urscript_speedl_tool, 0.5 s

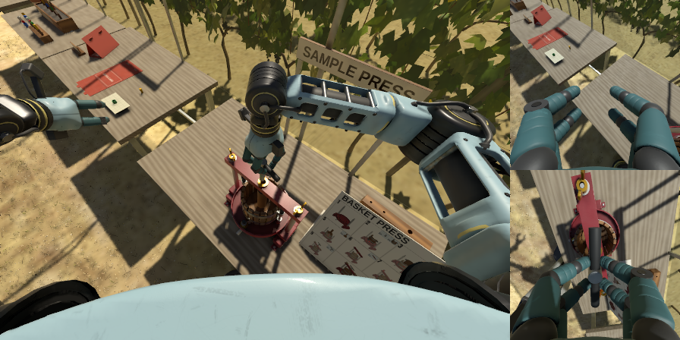R 24 427 280, 2 100 0, 80 -1 60, 8, tips 18 -12 130, 19 13 130, -19 12 131, -19 -12 131. L -419 347 381, -4 64 76, 100 0 5, 40, tips 19 28 131, 19 -28 131, -19 -28 131, -19 28 131. Base. Camera 826, 0 86 52, 100 0 0

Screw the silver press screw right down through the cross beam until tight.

speedl(in_tool([-0.002, 0.001, 0.004, 0.01, -0.02, -0.01]), a=5) # right
rq_move(255) # right
set_thumb([0.000, 0.000, 0.000]) # right
set_index([0.000, 0.000, 0.000]) # right
set_middle([0.000, 0.000, 0.000]) # right
set_ring([0.000, 0.000, 0.000]) # right
speedl(in_tool([0.000, 0.000, 0.000, 0.00, 0.00, 0.00]), a=5) # left
rq_move(164) # left
set_thumb([0.000, 0.000, 0.000]) # left
set_index([0.000, 0.000, 0.000]) # left
set_middle([0.000, 0.000, 0.000]) # left
set_ring([0.000, 0.000, 0.000]) # left
set_base([0.000, 0.000, 0.000])
